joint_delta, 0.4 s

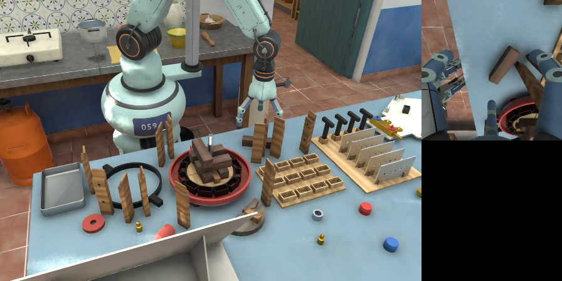R joints -44 24 114 -9 37 81, 306 313 87, 0 0 -100, 87 -50 0, 130, tips 0 -73 147, 64 36 147, -63 36 147. Torso joints 280. Base. Camera 1129 -180 687, -75 29 -59, 36 93 1

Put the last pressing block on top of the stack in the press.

R505537509493450504499t500500500m500500500 B500500500
